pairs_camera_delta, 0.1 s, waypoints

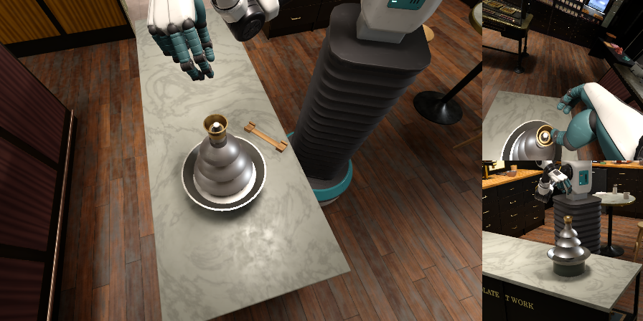R -61 -172 392, 29 55 78, -10 83 -55, 35, tips 15 22 125, 24 72 125, 6 72 125, -10 40 66, -22 39 60. Base. Camera 1537, -1 -49 -87

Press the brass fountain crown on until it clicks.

position x=+0 y=+25 z=+30 rotation rx=+1.2 ry=-5.4 rz=-0.4 grip=+1 thumb thumb_x=+0 thumb_y=+0 thumb_z=+0 index index_x=+0 index_y=+0 index_z=+0 middle middle_x=+0 middle_y=+0 middle_z=+0 ring ring_x=+0 ring_y=+0 ring_z=+0 little little_x=+0 little_y=+0 little_z=+0
